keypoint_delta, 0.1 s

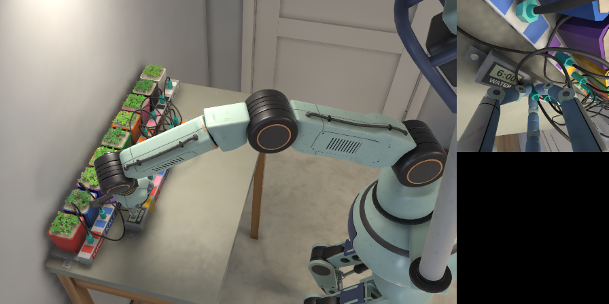R -237 1007 748, 3 90 43, 4 -43 90, 7, tips 0 -11 144, 9 7 145, -10 7 145. Base. Camera 1909, 0 74 67, 100 0 0

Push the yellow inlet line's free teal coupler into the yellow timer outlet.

R500515500500515470502487530t500527480i461478460m539479460 B500500500
